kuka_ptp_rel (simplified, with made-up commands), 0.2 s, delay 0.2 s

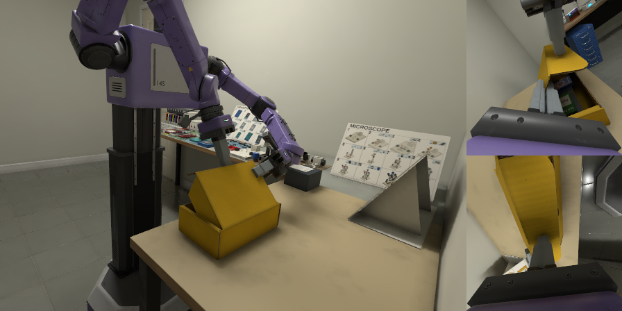R joints 136 7 31 123 -95 -28 34, 450 -69 921, 36 13 -92, -93 9 -35, 0. L joints 55 34 96 74 -3 -57 39, 517 -12 893, -4 -99 -15, -68 14 -72, 7. Torso joints 783. Base. Camera 857 -580 1106, -58 78 -25, 78 62 9

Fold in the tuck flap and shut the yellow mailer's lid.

R: PTP_REL {A1 -3.97, A2 1.01, A3 0.58, A4 0.35, A5 -7.02, A6 -6.04, A7 6.87}
L: PTP_REL {A1 -2.34, A2 0.69, A3 1.48, A4 1.26, A5 -0.86, A6 1.50, A7 -5.86}
L: GRIP(0.4)
